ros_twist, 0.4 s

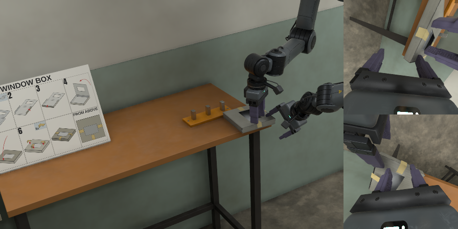R 430 -136 845, -2 -3 -100, 87 49 -4, 50. L 364 -106 798, 13 -74 -66, 11 -66 75, 86. Base. Camera 1454 1162 1709, -41 -79 -45, -86 50 -9

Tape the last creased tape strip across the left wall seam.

right_twist: {linear: {x: 0.000, y: -0.002, z: 0.005}, angular: {x: -0.07, y: 0.09, z: 1.78}}
right_gripper: {position: 0.050}
left_twist: {linear: {x: 0.000, y: 0.000, z: 0.000}, angular: {x: 0.00, y: 0.00, z: 0.00}}
left_gripper: {position: 0.086}
cmd_vel: {linear: {x: 0.000, y: 0.000}, angular: {z: 0.000}}
